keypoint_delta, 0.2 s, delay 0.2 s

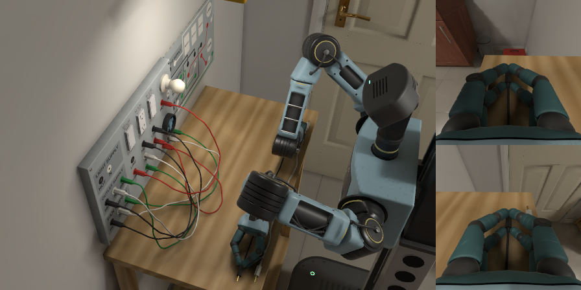R 267 1141 1218, 27 41 87, 95 1 -30, 0, tips 19 -6 131, 19 8 131, -19 10 131, -19 -11 131. L 72 1141 684, -31 40 -86, -94 0 34, 0, tips 19 7 131, 19 -7 131, -19 -11 131, -19 10 131. Base. Camera 1169, 0 71 70, 100 0 0

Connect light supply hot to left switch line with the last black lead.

R499494501500501499500501499t500502498i500494497m500493497r500508498 L499493501500501500500501500t500496498i500507497m500509498r500489497 B500500500
